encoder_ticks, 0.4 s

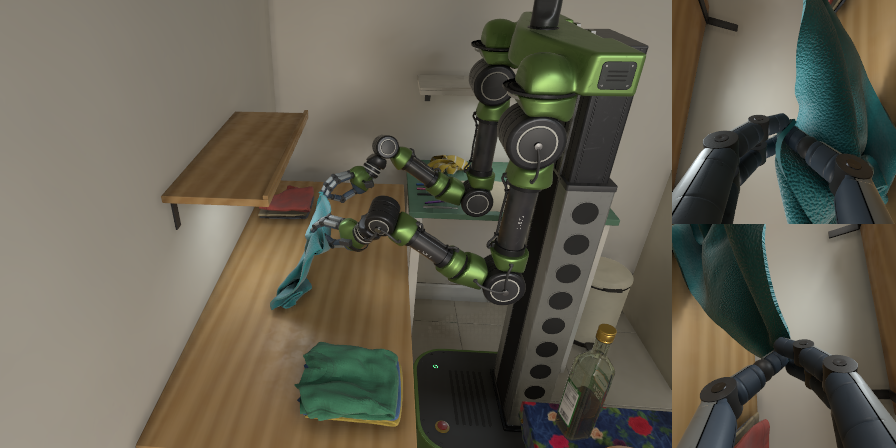R joints 0 -6 132 22 -93 -18, 551 -113 198, 85 49 -21, 24 0 97, 0, tips 0 -5 146, 12 0 147, -12 8 148. L joints 0 -6 131 23 -93 -19, 553 105 198, 83 -51 -21, -24 0 -97, 0, tips 0 7 145, 12 -4 146, -12 -5 147. Torso joints 580. Base. Camera 398 1243 891, 8 -86 -51, -100 -9 -1
2049,1979,3549,2299,985,1840,0,0,-5,146,12,0,147,-12,8,148,2044,1985,3538,2309,988,1827,0,0,7,145,12,-4,146,-12,-5,147,580,0,0,2048

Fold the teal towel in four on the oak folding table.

2048,1986,3558,2299,970,1847,0,0,8,139,12,-9,142,-12,-5,142,2046,1992,3547,2309,973,1832,0,0,-18,131,12,14,137,-12,16,136,623,0,0,2048
